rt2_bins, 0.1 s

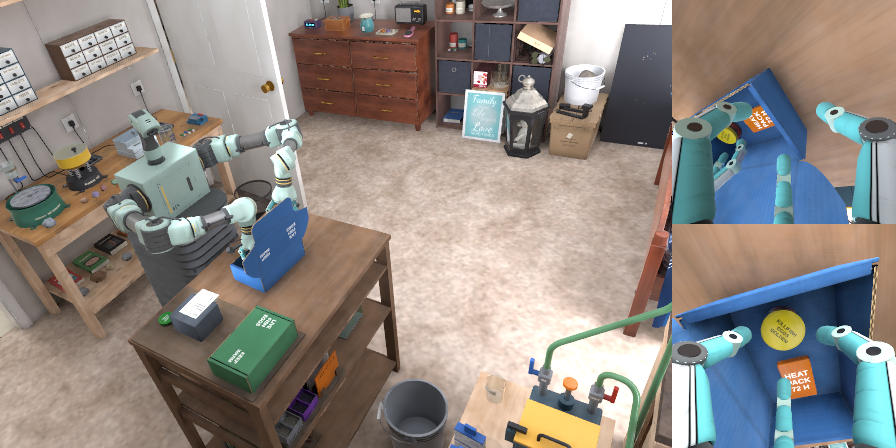R 521 -59 903, 0 0 -100, -69 73 0, 78, tips 0 -47 146, 41 23 147, -40 23 146. L 506 127 951, 0 -24 -97, 4 97 -24, 78, tips 0 47 147, 41 -23 147, -41 -23 147. Base. Camera 1627 -947 2053, -51 62 -60, 83 55 -13

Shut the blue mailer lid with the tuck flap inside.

0 126 119 146 137 128 117 115 128 128 128 128 128 128 128 128 128 121 122 128 135 123 128 116 128 128 128 128 128 128 128 128 128 128 128 128
